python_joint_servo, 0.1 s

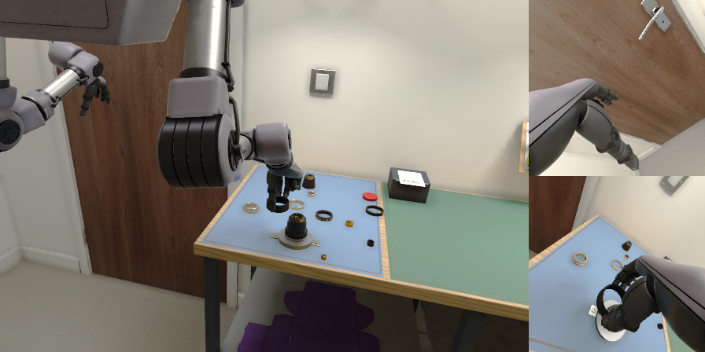R joints -44 10 124 -3 -44 17, 235 -315 109, -1 0 -100, 99 -11 -1, 52, tips 15 9 124, 23 76 125, 5 77 125, -12 41 58, -27 38 54. L joints -13 8 128 -11 -68 2, 419 354 252, 17 30 -94, -98 -2 -18, 96, tips 15 12 123, 26 -105 124, 5 -106 125, -16 -106 122, -40 -102 103. Torso joints 699. Base. Camera -592 -474 544, 89 21 -40, 25 -97 5
right.servo_j([-0.773, 0.180, 2.173, -0.052, -0.775, 0.297])
right.gripper.move(0.052)
right.move_thumb(0.015, 0.009, 0.124)
right.move_index(0.023, 0.076, 0.125)
right.move_middle(0.005, 0.077, 0.125)
right.move_ring(-0.012, 0.041, 0.058)
right.move_little(-0.027, 0.038, 0.054)
left.servo_j([-0.228, 0.143, 2.226, -0.195, -1.186, 0.031])
left.gripper.move(0.096)
left.move_thumb(0.015, 0.012, 0.123)
left.move_index(0.026, -0.105, 0.124)
left.move_middle(0.005, -0.106, 0.125)
left.move_ring(-0.016, -0.106, 0.122)
left.move_little(-0.040, -0.102, 0.103)
torso.move(0.699)
base.move(0.000, 0.000, 0.000)

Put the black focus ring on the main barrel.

right.servo_j([-0.813, 0.368, 2.170, -0.059, -0.751, 0.526])
right.gripper.move(0.038)
right.move_thumb(0.016, 0.022, 0.123)
right.move_index(0.022, 0.070, 0.124)
right.move_middle(0.005, 0.071, 0.124)
right.move_ring(-0.011, 0.041, 0.057)
right.move_little(-0.027, 0.039, 0.052)
left.servo_j([-0.227, 0.144, 2.226, -0.196, -1.186, 0.031])
